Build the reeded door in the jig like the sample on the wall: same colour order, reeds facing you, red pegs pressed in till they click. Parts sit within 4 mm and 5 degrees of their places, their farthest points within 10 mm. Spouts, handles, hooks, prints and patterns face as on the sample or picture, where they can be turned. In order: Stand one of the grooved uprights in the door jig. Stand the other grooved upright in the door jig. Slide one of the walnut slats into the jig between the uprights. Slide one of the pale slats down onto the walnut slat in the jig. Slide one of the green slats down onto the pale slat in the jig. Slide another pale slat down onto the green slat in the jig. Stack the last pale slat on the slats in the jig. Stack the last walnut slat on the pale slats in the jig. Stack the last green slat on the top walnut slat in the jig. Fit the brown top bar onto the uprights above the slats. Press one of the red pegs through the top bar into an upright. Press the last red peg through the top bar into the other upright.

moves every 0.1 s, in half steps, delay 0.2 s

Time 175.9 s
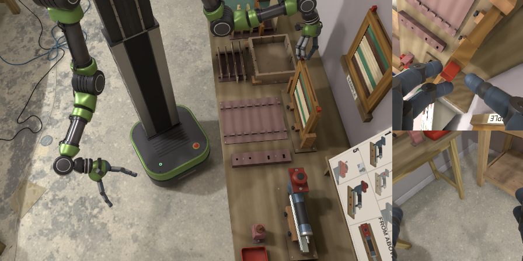C561 R403805360568556452440506421126t500425646i512574647m488574647e374750453 L599778497487580441583542538026t500520644i512472647m488483645e508746524

Lt500507500i500501500m500497500
Lm500502501
L499492503
L498482505
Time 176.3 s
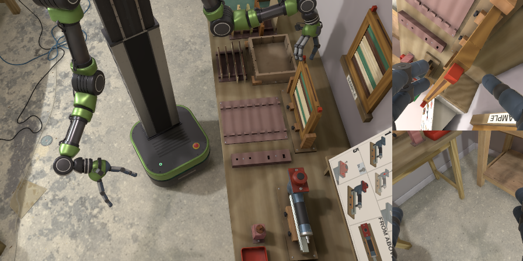C561 R403805360568556452440506421126t500425646i512574647m488574647e374750453 L599777497487580441583542538061t500538645i512460646m488460646e508746524

L499464507
L500446512
L490432515
L468424516
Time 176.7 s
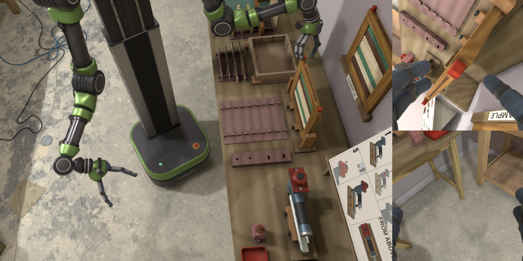C561 R403805360568556452440506421126t500425646i512574647m488574647e374750453 L599774497487580441583542538060t500539645i512461646m488462647e508745524

L440424511
L412430506
L397436500
L396444498
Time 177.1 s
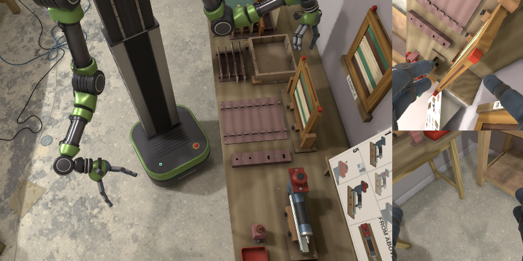C561 R403805360568556452440506421126t500425646i512574647m488574647e374750453 L594763499488580441583541538060t500539645i512461646m488462647e508745524

L413456496
L436468496
L461482499
hold
